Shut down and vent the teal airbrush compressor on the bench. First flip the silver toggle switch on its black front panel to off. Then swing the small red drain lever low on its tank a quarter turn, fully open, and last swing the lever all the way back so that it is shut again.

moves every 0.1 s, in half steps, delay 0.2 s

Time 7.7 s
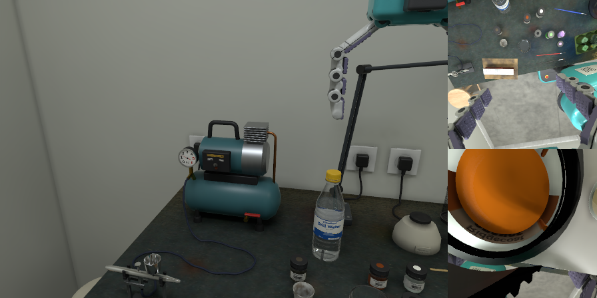C520 R706532387500600500597500474116e679448286 L548522341500600500597500474116e599446247

R500496497 L500498497
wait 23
L486504515506498499495
L469512535511496498486
L449522559517494498500
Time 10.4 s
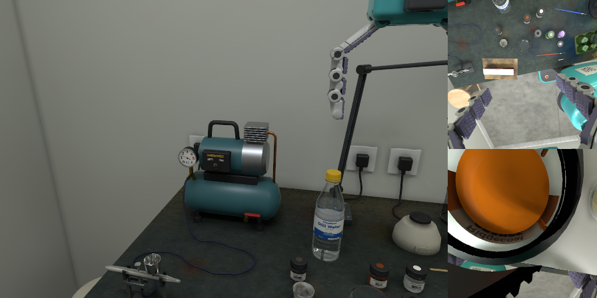C520 R706532387500600500597500474116e679448286 L548523342500600501597500474116e598446248

L433528577521492498486
L426532587524492498500
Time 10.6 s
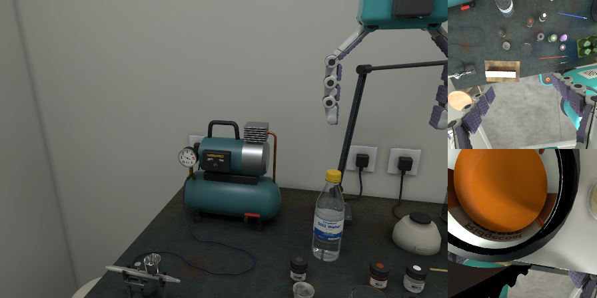C520 R706532387500600500597500474116e679448286 L545524345501600504597500476103e598446250

L422534591525492496490
L420534590527492498500
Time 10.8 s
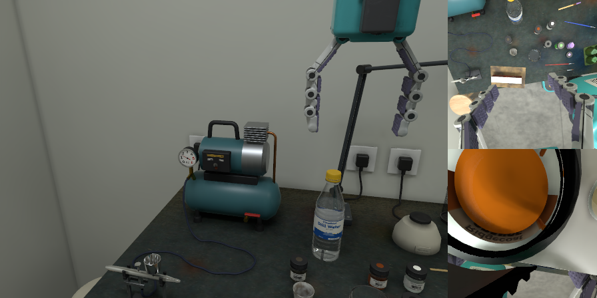C520 R706532388500600500597500474116e679448286 L537528354502599512598501479093e594443260

L419534592527490498490
L421534593527490498500
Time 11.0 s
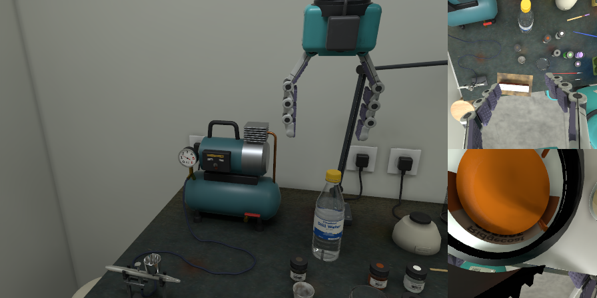C520 R706532388500600500597500474116e679448286 L532530361503598518598501480084e591442264

L421532593527490498490
R501498498 L422532591527490500500
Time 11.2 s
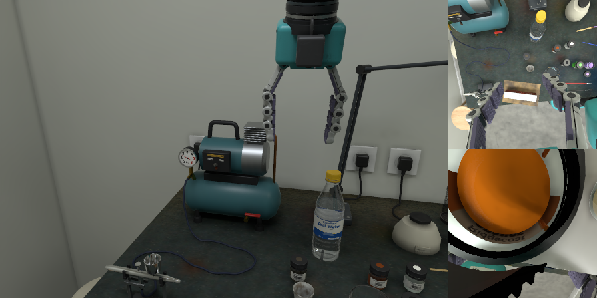C520 R706532387500600500597500474116e679448286 L523535371503596527599501484075e583441275

L422532591527490500490
L422532591527492497500
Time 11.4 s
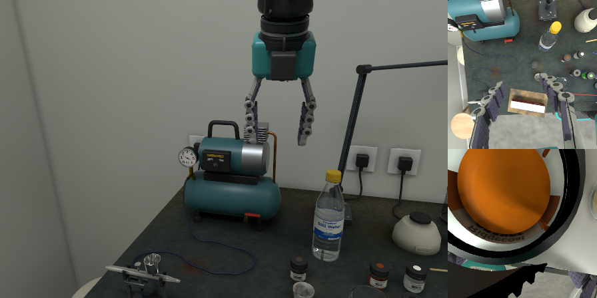C520 R706532388500600500597500474116e679448286 L518537378504594533599501486066e580441279

L421532593527492498490
L421534593527492498500
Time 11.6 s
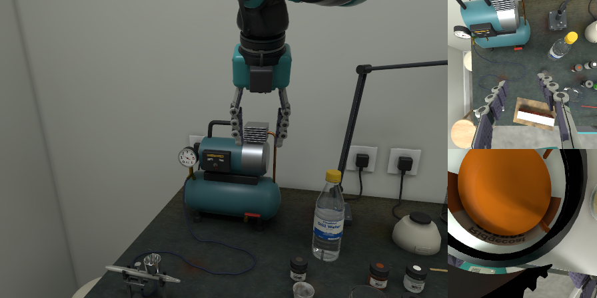C520 R706532388500600500597500474116e679448286 L509541388503591542599502490057e571443289

L422532591527490497491
L427530588527490498500
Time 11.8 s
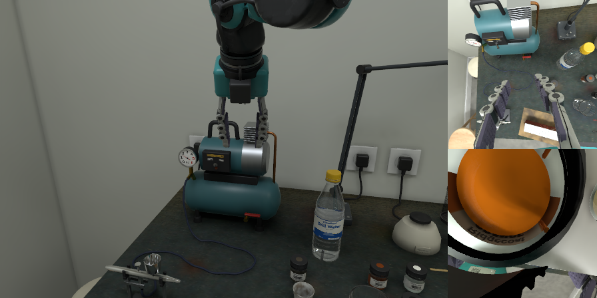C520 R706532388500600500597500474116e679448286 L504544395503588547600501492048e568444292

L432528581524490498495
L444522565520492500500
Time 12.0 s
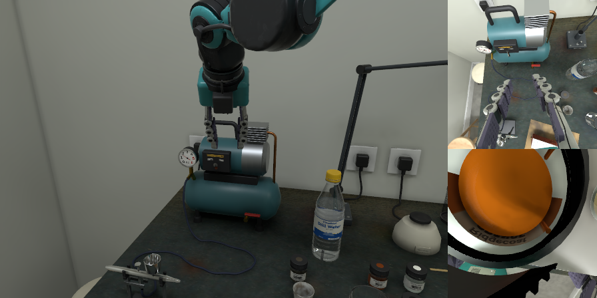C520 R706532388500600500597500474116e679448286 L496547403503584554600500495040e561447299

L460514547514494501500
L478504526510498500500
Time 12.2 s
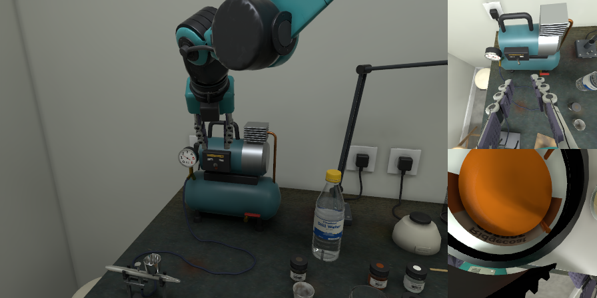C520 R706532388500600500597500474116e679448286 L489551412501579561600500498036e553453306

hold
hold
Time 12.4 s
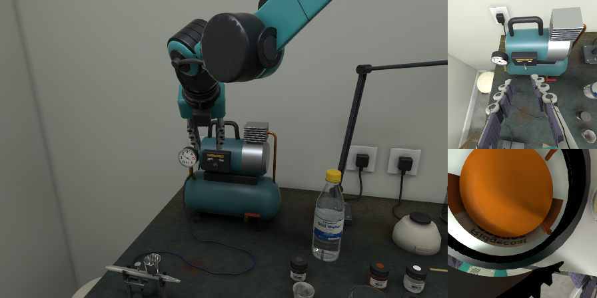C520 R705532388500600500597500474116e679448286 L487552415501578563600500499036e551454308

L502496497
hold
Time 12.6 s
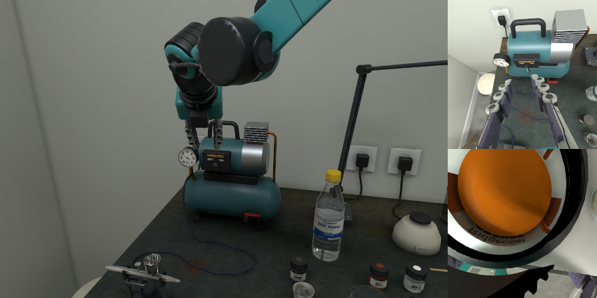C520 R706532388500600500597500474116e679448286 L486552416501577564600500499036e550455309

hold
hold
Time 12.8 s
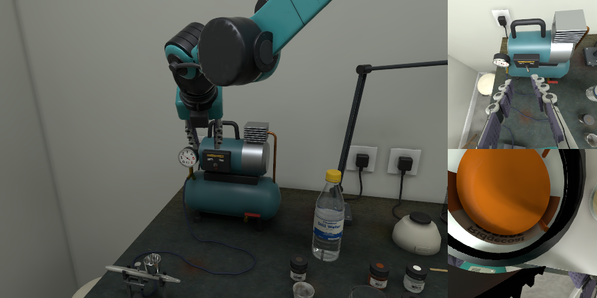C520 R706532388500600500597500474116e679448286 L486552415501577564600500499036e550455309

L502494497
L504490495
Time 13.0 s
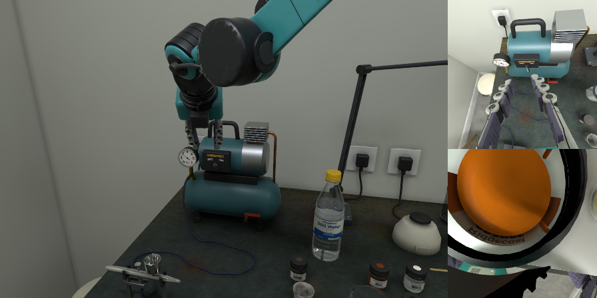C520 R706532388500600500597500474116e679448286 L486552416501577564600500499036e550455309

hold
hold
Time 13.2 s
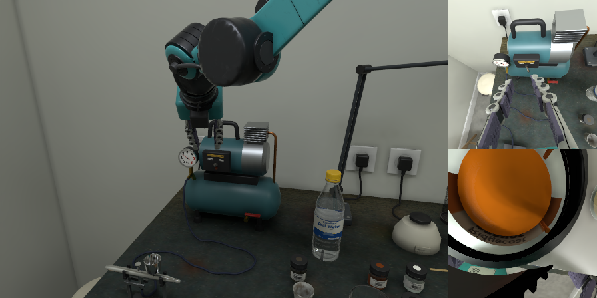C520 R706532388500600500597500474116e679448286 L486552415501577564600500499036e550455309

hold
L502514507
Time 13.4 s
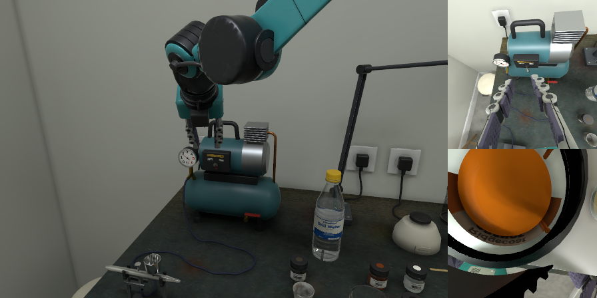C520 R706532388500600500597500474116e679448286 L486551415501577564600500499036e550455308

L505532516
L509554529500498500500
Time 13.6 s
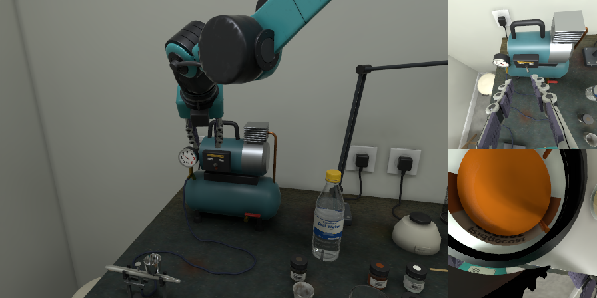C520 R706532388500600500597500474116e679448286 L486551415501577564600500499036e550455308

L511566536
L511572538
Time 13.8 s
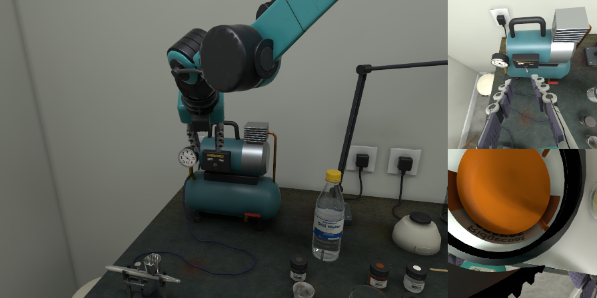C520 R706532388500600500597500474116e679448286 L487555417501576564600500499036e549456310

L511570538
L510558530499500502500
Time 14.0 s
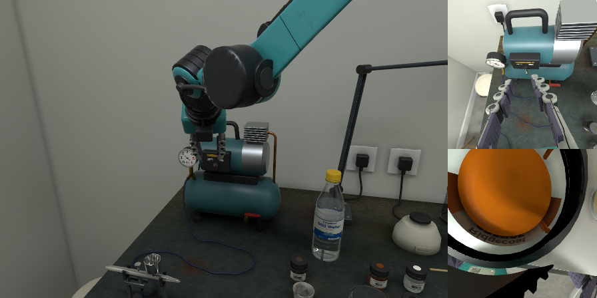C520 R706532388500600500597500474116e679448286 L488562421501576564600500500036e547459314

L506542522
L496522512
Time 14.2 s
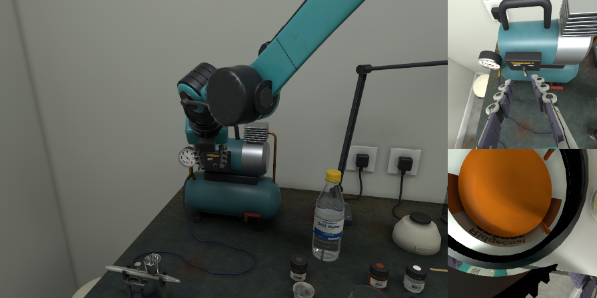C520 R706532388500600500597500474116e679448286 L488568425500576564600500500036e545463318

L485506506
L478498503
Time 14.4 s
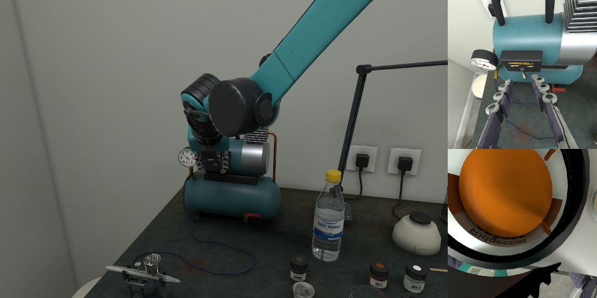C520 R706532388500600500597500474116e679448286 L489573427500577564600500500036e543466322

L476496502
L478496499
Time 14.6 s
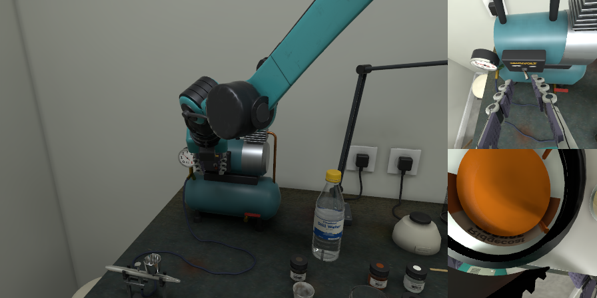C520 R706532388500600500597500474116e679448286 L487573427500577564600500500036e542467322

L482496494
L491498476500498500500
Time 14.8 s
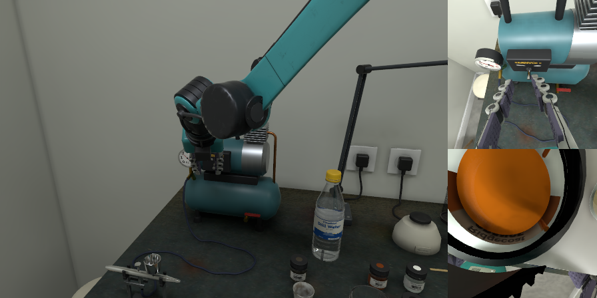C520 R706532388500600500597500474116e679448286 L485573428500577564600500500036e542468322

L502504454500496500500
L538520446496488499500
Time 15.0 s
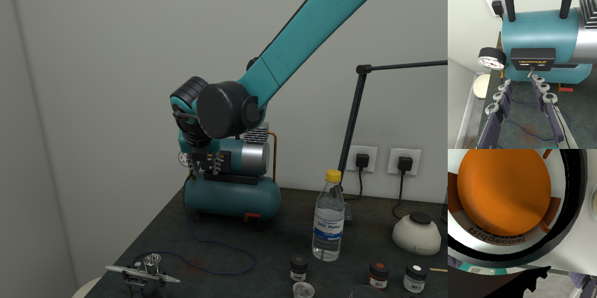C520 R706532388500600500597500474116e679448286 L484573427501577564600500499036e541468322

L577536450490482500500
L607546460487478500500
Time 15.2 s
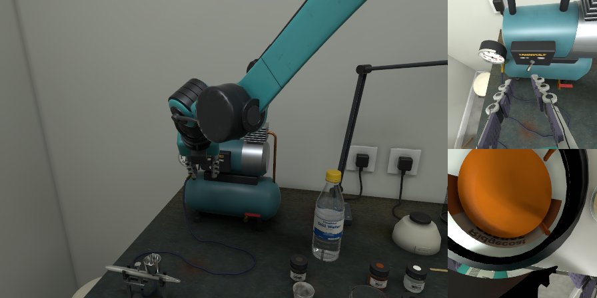C520 R706532388500600500597500474116e679448286 L484574423500577564600500501036e541467321

L616550464486476499500
L612550466487476498500
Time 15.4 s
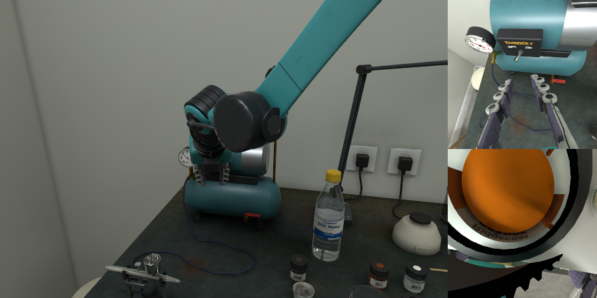C520 R706532388500600500597500474116e679448286 L494579418495579560600500509036e546464320

L605548466487478498500
L586538472488482499500
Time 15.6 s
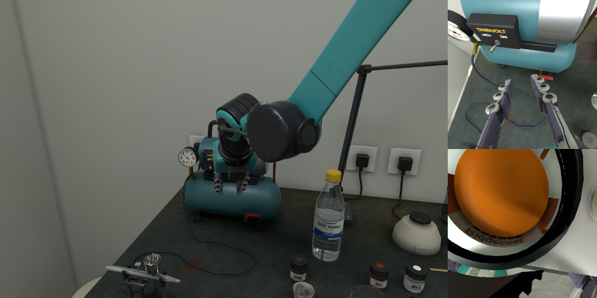C520 R706532388500600500597500474116e679448286 L502583416491581558599500515036e548463321

L563526479491486498500
L537512487
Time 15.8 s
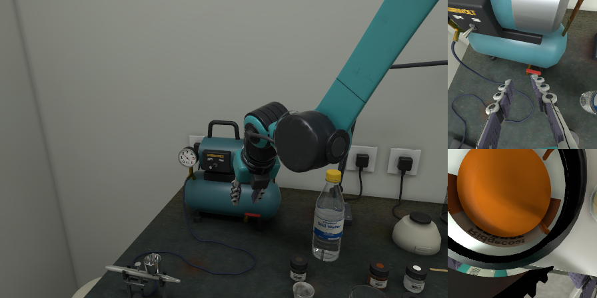C520 R706532388500600500597500474116e679448286 L511588413488583554598500521036e552462323

hold
hold
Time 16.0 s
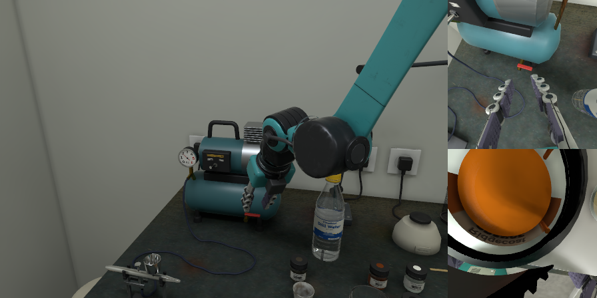C520 R706532388500600500597500474116e679448286 L516590412486584552597500526036e555462324

hold
L500514510
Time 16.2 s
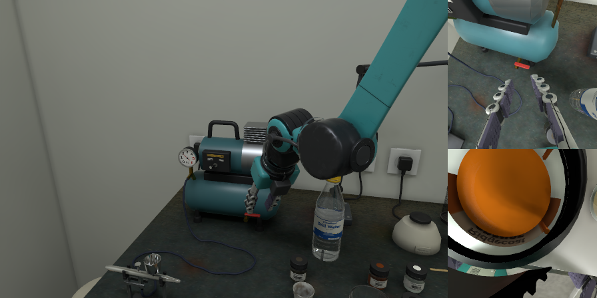C520 R706532388500600500597500474116e679448286 L517590411486585551597500526036e556462325

L500532523
L501546533
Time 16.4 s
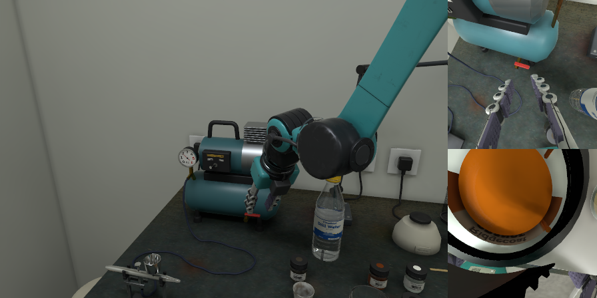C520 R706532388500600500597500474116e679448286 L517590411486585551597500526036e556462325

L500550537
L501546533
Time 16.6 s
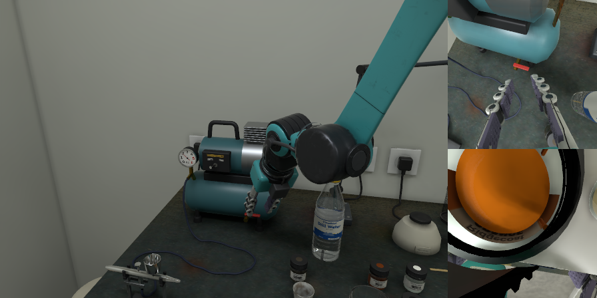C520 R706532388500600500597500474116e679448286 L517595415486585551597500526036e554467329

L500538527
L497522518
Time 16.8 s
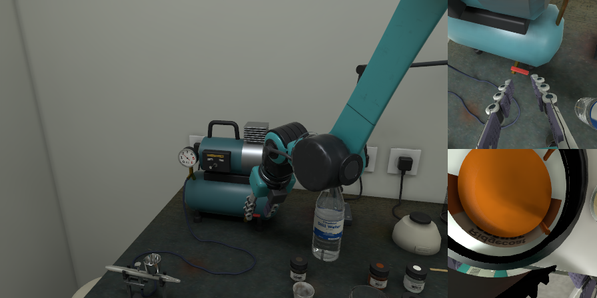C520 R706532388500600500597500474116e679448286 L517599418486585551597500526036e553469331

L491508508
L488498499500504500500
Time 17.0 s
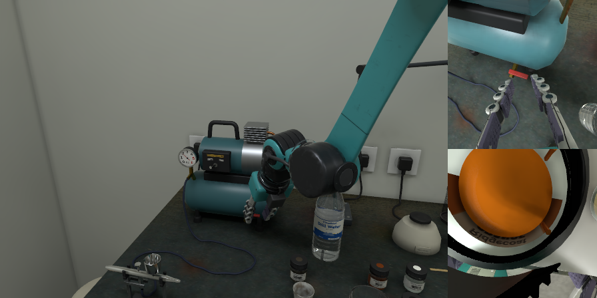C520 R706532388500600500597500474116e679448286 L516603420486585551597500526036e552474336

L488496489500508500500
L486496482500514500500
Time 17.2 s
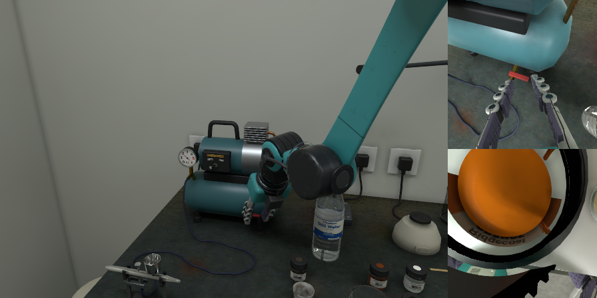C520 R706532388500600500597500474116e679448286 L515604421487585551597500525036e551474336

L482494477500516500500
L478496476500518500500
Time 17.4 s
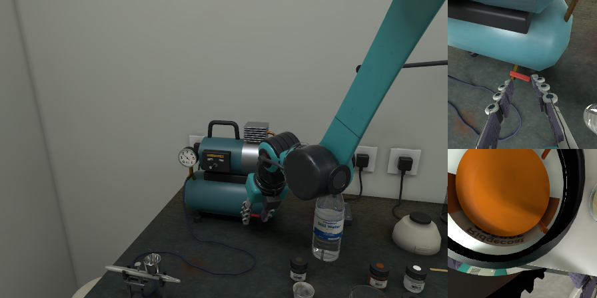C520 R706532388500600500597500474116e679448286 L515604420488585551597500523037e551474336

L474496478502520501500
L472496481502520501500
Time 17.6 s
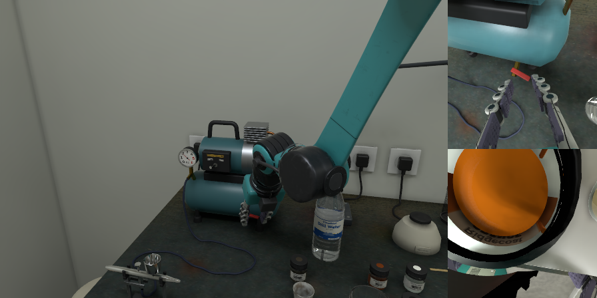C520 R706532388500600500597500474116e679448286 L514604418492585552599499517037e549474335

L468496486502520501500
L469496492500520500500
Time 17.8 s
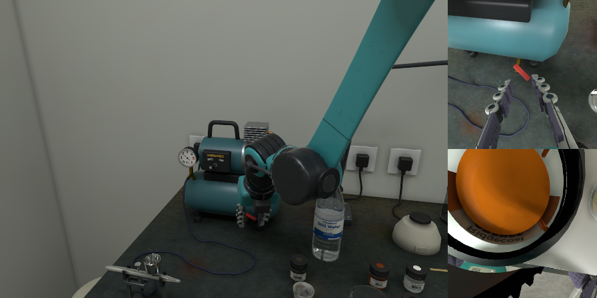C520 R706532388500600500597500474116e679448286 L512604416495585552599499511037e547474333

L469496495500518500500
L474496498502516501500
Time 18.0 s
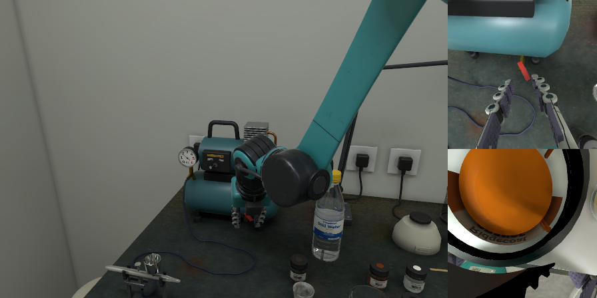C520 R706532388500600500597500474116e679448286 L509604415498585553600499504036e545475332

L477496500502512501500
hold
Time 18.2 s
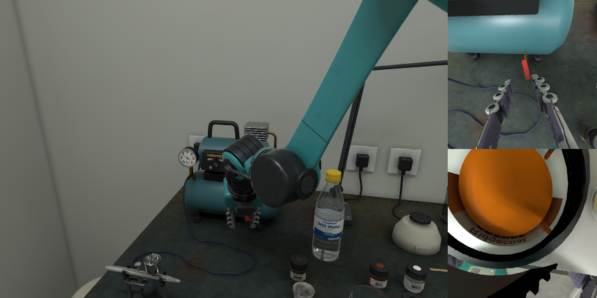C520 R706532388500600500597500474116e679448286 L506604415502585553600499497036e542476331

L493496500
hold
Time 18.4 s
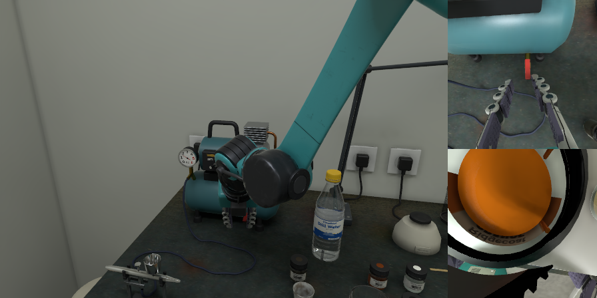C520 R706532388500600500597500474116e679448286 L504604415503585553600499495036e541476331

hold
hold
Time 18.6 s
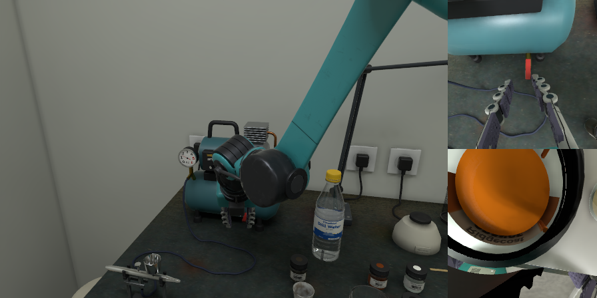C520 R706532388500600500597500474116e679448286 L504604415504585553600499494037e540477331

hold
hold
